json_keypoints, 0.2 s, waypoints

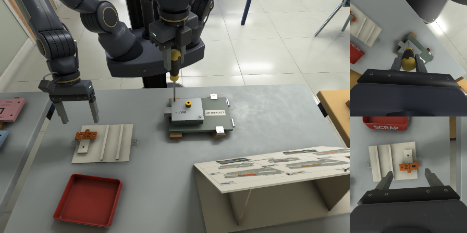R 449 -323 82, 40 -10 -91, -26 -97 0, 88. L 451 -13 232, -3 -1 -100, -38 92 0, 33. Base. Camera 870 -126 582, -56 15 -82, 28 96 -2
{"right": {"points": [401.6, -310.2, 191.1, 463.1, -270.5, 81.8, 435.3, -374.8, 81.6]}, "left": {"points": [454.2, -11.3, 351.7, 440.5, 11.6, 231.7, 460.8, -37.5, 231.8]}, "base": [0.0, 0.0, 0.000]}

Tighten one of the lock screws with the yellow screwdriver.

{"right": {"points": [401.6, -310.3, 191.2, 463.1, -270.5, 81.9, 435.3, -374.8, 81.6]}, "left": {"points": [454.4, -14.1, 349.0, 453.9, 8.0, 229.1, 446.8, -35.0, 229.1]}, "base": [0.1, -0.2, 0.000]}
